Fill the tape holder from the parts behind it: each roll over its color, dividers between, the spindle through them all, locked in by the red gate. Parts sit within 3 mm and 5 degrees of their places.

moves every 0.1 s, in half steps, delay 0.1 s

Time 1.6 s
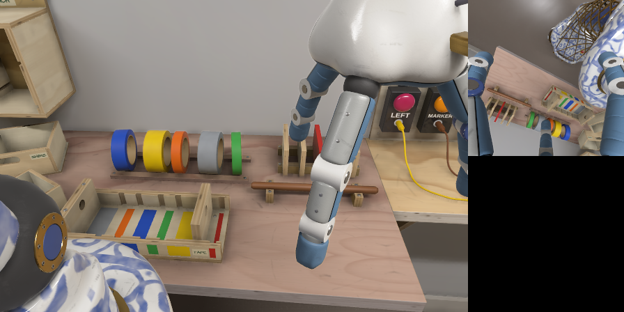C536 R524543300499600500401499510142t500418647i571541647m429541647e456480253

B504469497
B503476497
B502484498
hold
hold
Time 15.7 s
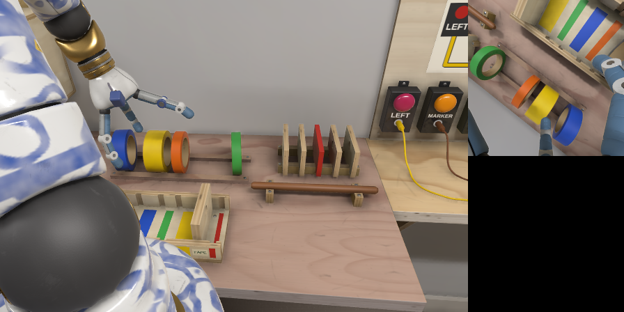C536 R453593396534594495406535507142t500388626i564537646m435537647e436483334

R560508577502502501500e512534557
R559516575e516538560
R553522569
R540524551
R525520534
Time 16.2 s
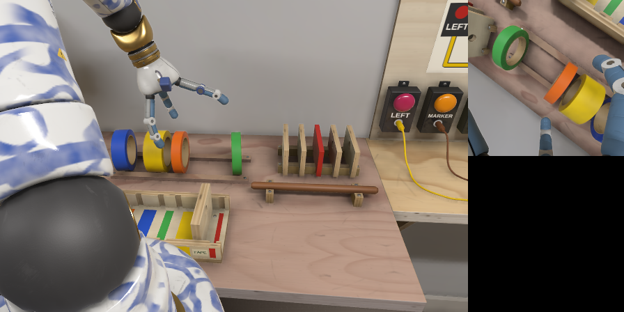C536 R468597416534594495406534508142t500388626i564537646m435537647e440494350

R511510516
hold
hold
hold
R500516500
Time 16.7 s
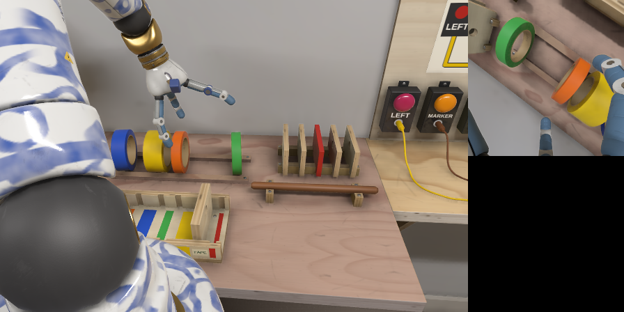C536 R471599419534594496406534508142t500388626i564537646m435537647e441497354

R500534500
R500552500
R500560500
R500552500
R500534500
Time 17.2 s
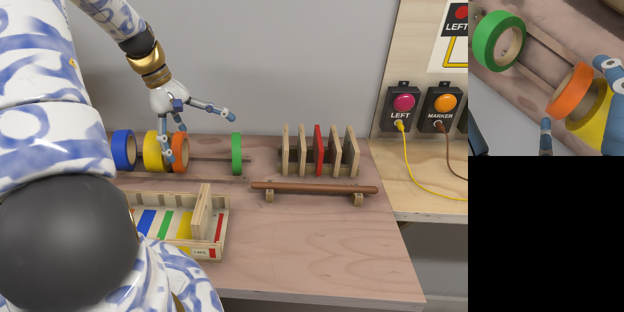C536 R471611419534594495406534508142t500388626i564537646m435537647e440502358

R501516498
R500504500
R500500500
hold
Ri493496500m507496500
Ri492496501m508496501
Ri492496500m508496500
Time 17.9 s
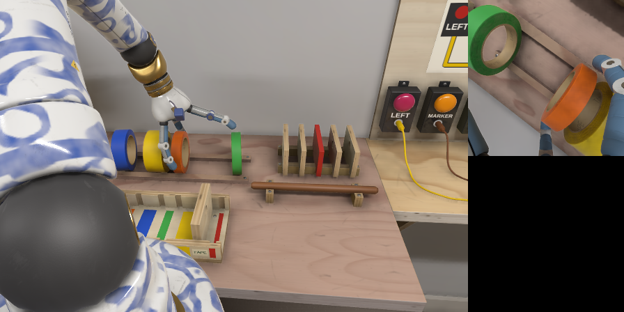C536 R471615419534594496406534509142t500388626i563536647m437536647e440504359

Ri494497500m506497500
Ri493496499m507497499
Ri491495500m509496500
Ri489495500m511496500
Ri485495500m515496500
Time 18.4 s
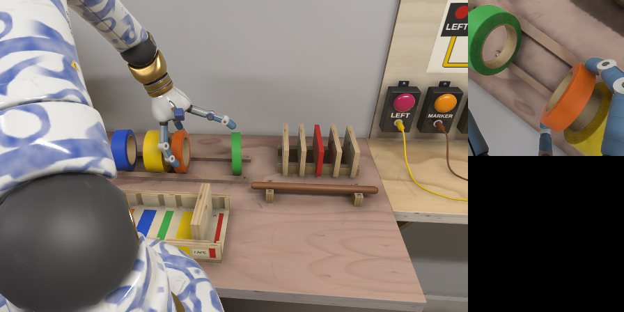C536 R471615419534594496406534509142t500388626i557531646m443531646e440504359

Ri482496501m518496501
Ri480498501m521497501
hold
hold
R500480500
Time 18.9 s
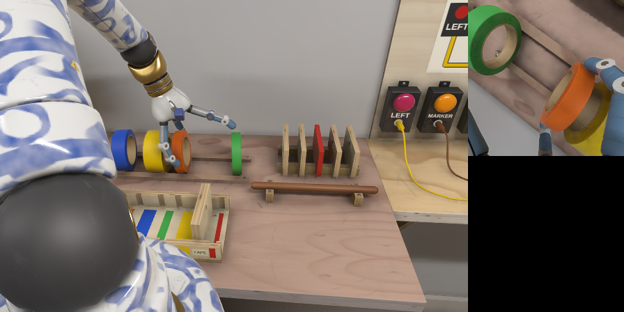C536 R471615419534594496406534509142t500388626i557530646m444530646e440504359

R501460498
R498438487
R497424472e501450454
R493428445e497442440
R484442421e499438428
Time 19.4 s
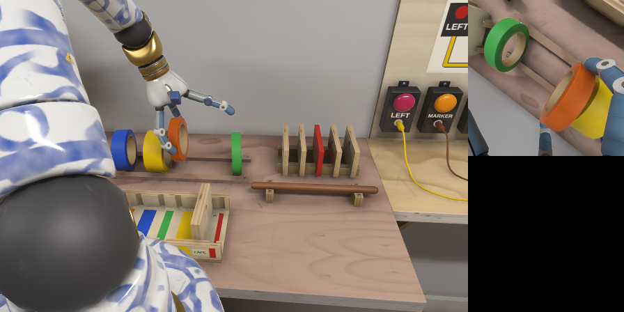C536 R471602417534594496406534509142t500388626i557530646m444530646e441496353

R471456412499502502500e500444424
R458466412
R444476416
R436486421497502501500
R433500423
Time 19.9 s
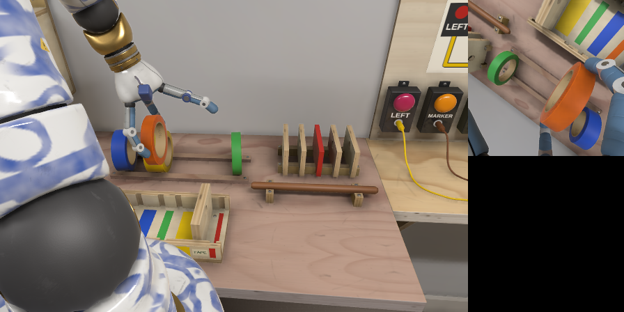C536 R461591394533594497406533509142t500388626i557530646m444530646e441481332

R440516423498502499500
R456538424
R474556432497502501500
R489552450
R496536467
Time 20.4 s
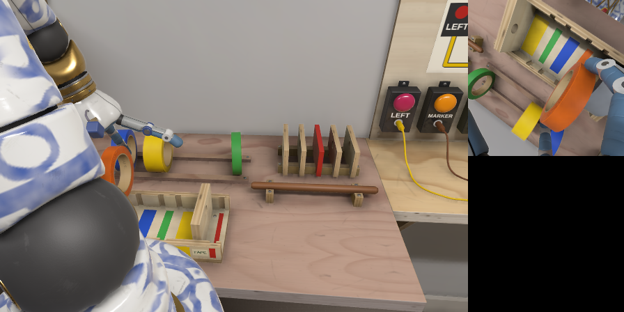C536 R448598374533594496406534511142t500388626i557530646m444530646e438478323

R499516485
R499504496
hold
hold
R500512500499500502500
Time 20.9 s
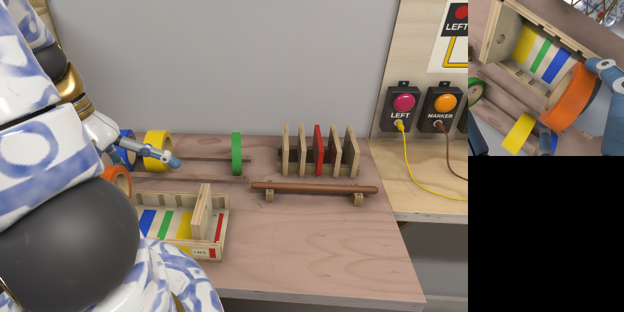C536 R447602369533594495406533511142t500388626i557530646m444530646e437479323

R497528501501500504500
R497536501500500506500e481514519
R500534500501500504500e481514519
R500526500501500503500
R500518500
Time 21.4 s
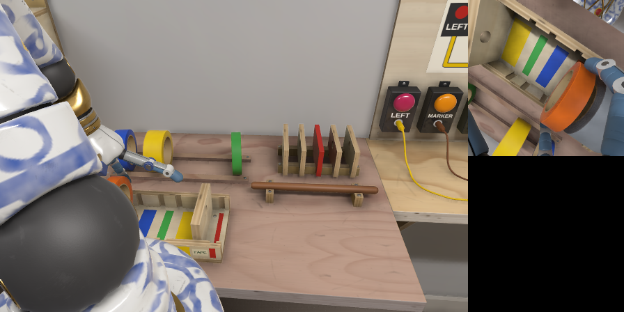C536 R447610369530595495405530511142t500388626i557530646m444530646e433482327

R500510500
hold
hold
Ri506503500m494503500
Ri506504500m494504500
Ri507504500m493504500
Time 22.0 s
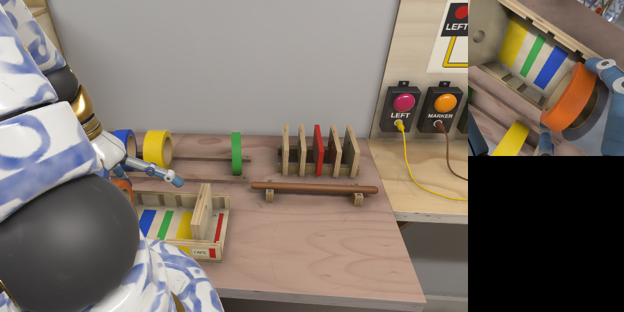C536 R447612369529596495405530511142t500388626i557531646m443531646e432483329

Ri506504500m494504500
Ri504503500m495503500
Ri501502500m498502500
Rm500501500
hold
Rm501501500
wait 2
R500476500
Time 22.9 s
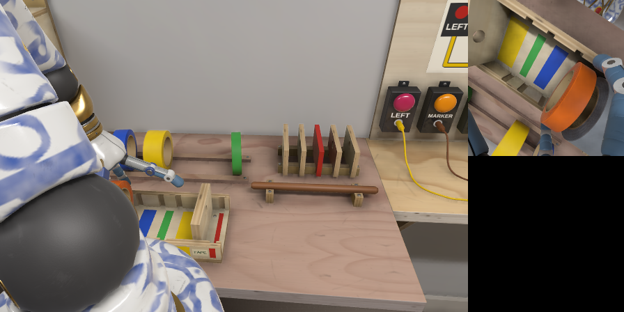C536 R447612369529595495405530511142t500388626i565537646m435537646e432483329

R499450504
R496428518
R493420540
R487438570499496497500
R481466593499492496500
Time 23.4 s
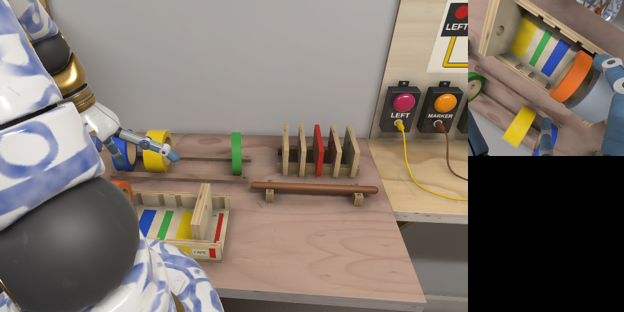C536 R446598374529596496405529511142t500388626i565537646m436537646e439478323

R477486604499492496500
R477496606501492496500e465546560
R479502607501492496500e466552562
R477506606501492498500e472556564
R479514605503492499500
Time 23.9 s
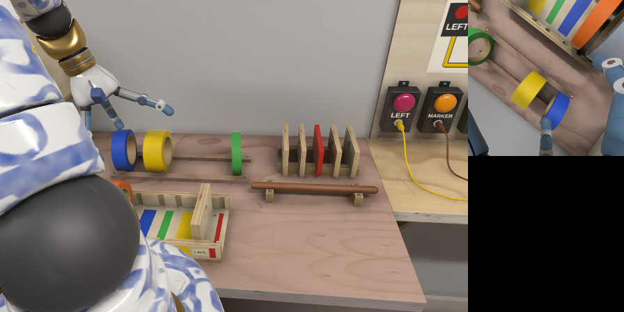C536 R440594401533594497406533504142t500388626i565537646m436537646e432488337

R481524595503494499500
R486526573503494499500
R490522549
R496512524
hold
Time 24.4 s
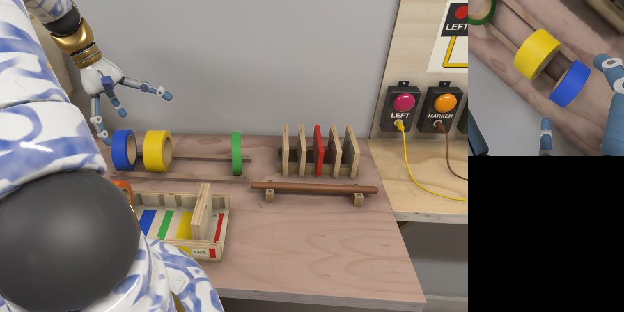C536 R436599424534594498406534499142t500388626i565537646m436537646e428503353

hold
hold
R498516499
R500534500
R500552500
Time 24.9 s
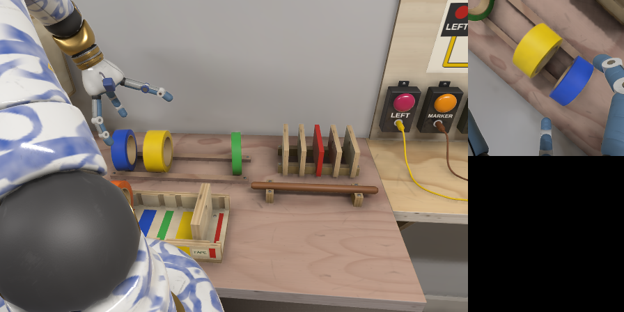C536 R435601425534594499406534499142t500388626i565537646m436537646e428505354

R501562498
R501552498
R501534498
R501518498
R500506500
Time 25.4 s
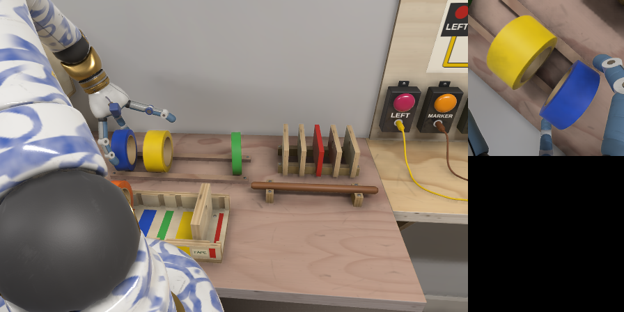C536 R436614424534594499406534499142t500388626i565537646m436537646e426511357

hold
hold
Ri492496501m507496501
Ri491496501m508495501
Ri491496501
Ri494497500m506496500
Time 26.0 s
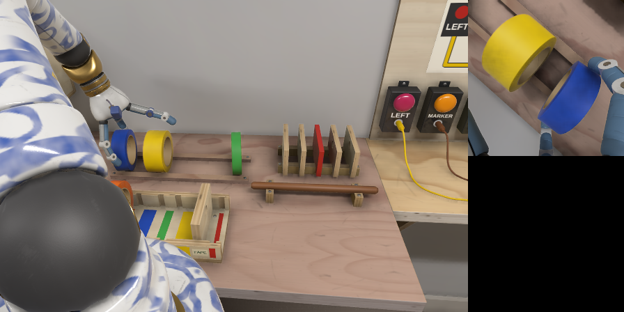C536 R436615424534594499406534499142t500388626i558534647m441534647e426511357

Ri493496499m506496499
Ri492496499m507497499
Ri490496500m509497500
Ri486496500m512497500
Ri484497501m516497500
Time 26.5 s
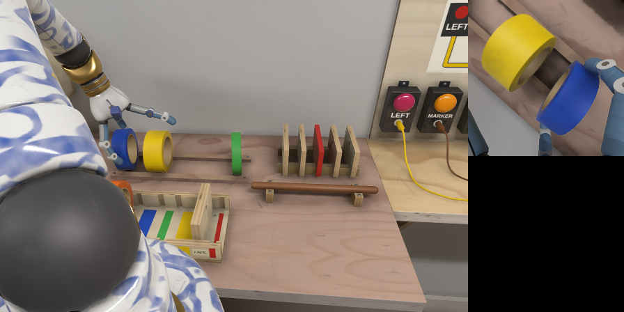C536 R436615424534594499406534499142t500388626i556531646m442531646e426511357

Ri481497501m519497500
hold
hold
R500480500
R501460498
R501438490
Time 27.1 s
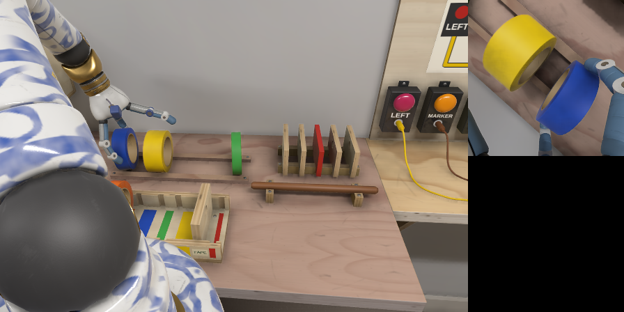C536 R436613424534594499406534499142t500388626i556530646m443531646e426510357

R504424476500502500500e504452463
R508426452
R511434430500504500500
R523446419500506500500
R536456417498506499500
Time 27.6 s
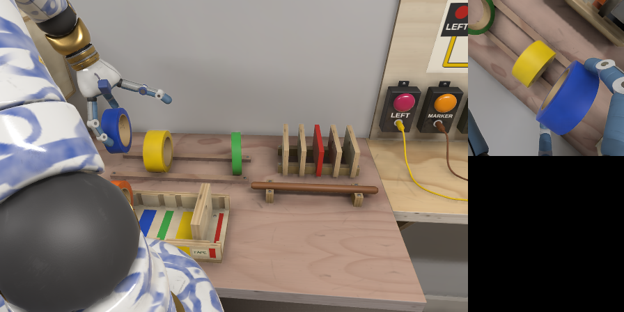C536 R437595415533594500406533501142t500388626i556530646m443531646e429495345

R550468420497508501500
R560478421497510501500
R566486423498510499500
R567494426498508499500
R555516424500506500500
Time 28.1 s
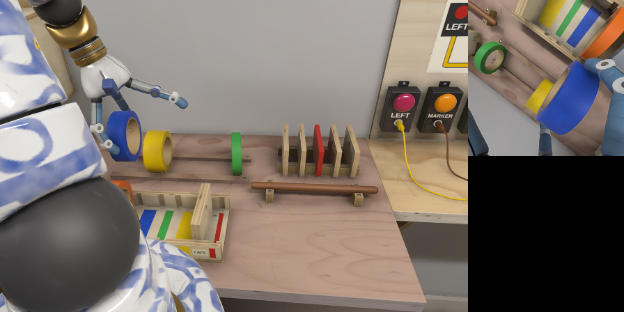C536 R450587393533594497406533507142t500388626i556530646m443531646e439480329

R536538424500506500500
R514552429498504499500
R498560436e482504498
R493550451e476508502
R494534468
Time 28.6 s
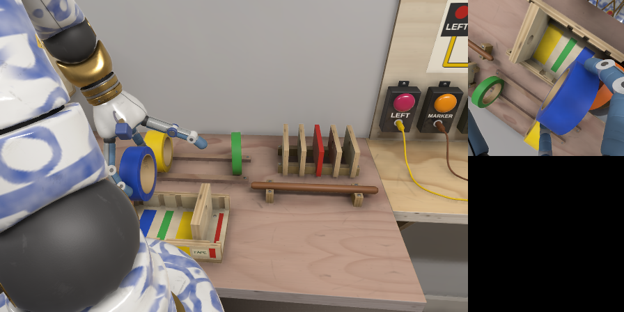C536 R458598373533594496406533511142t500388626i556530646m443531646e443476322

R499516485
hold
hold
hold
R498512499499500502500
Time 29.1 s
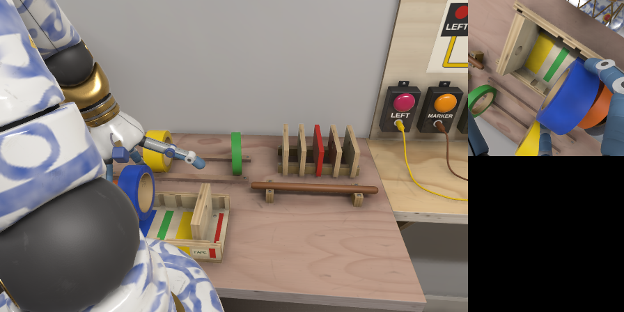C536 R458602368533594496406533511142t500388626i556530646m443531646e440477323

R498526499501500504500
R498534499501500504500
R499536497501500504500
R498528499
R498518499
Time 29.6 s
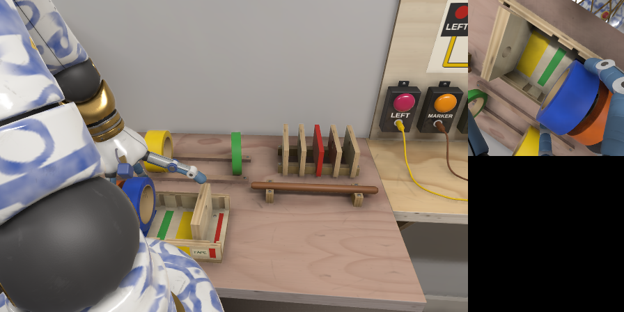C536 R457610368530595496405530511142t500388626i556530646m443531646e438480328

R500508500
hold
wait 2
Ri506504500m494504500
hold
Ri507504500m493504500
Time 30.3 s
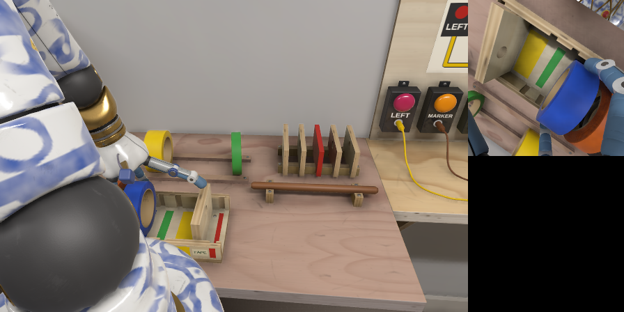C536 R457612368530595496405530511142t500388626i557531646m443531646e436481330

R500500500i507503500m493503500
Ri504503500m496503500
Rm499502501
hold
hold
hold
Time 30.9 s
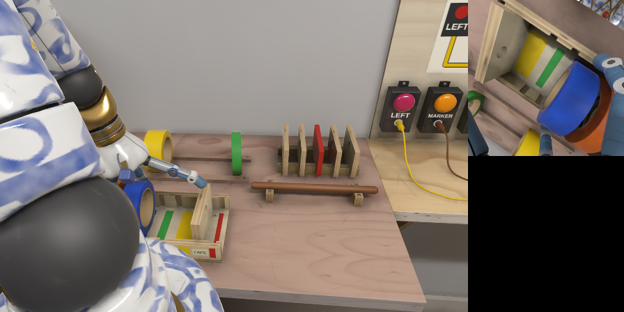C536 R457612368530595496405530511142t500388626i565537646m435537646e436481330

R500476500
R503450503
R514428513
R530420529
R550438551499498497500
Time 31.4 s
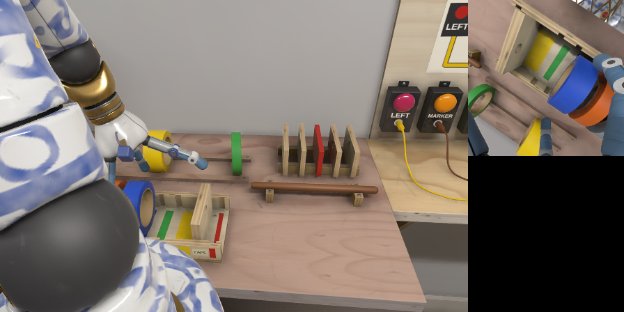C536 R459600370529596496405530511142t500388626i565537646m435537647e442477324

R567464569499496496500
R575486578499494496500
R577496579501494498500
R577500579501494498500e502528562
R578502581501494496500
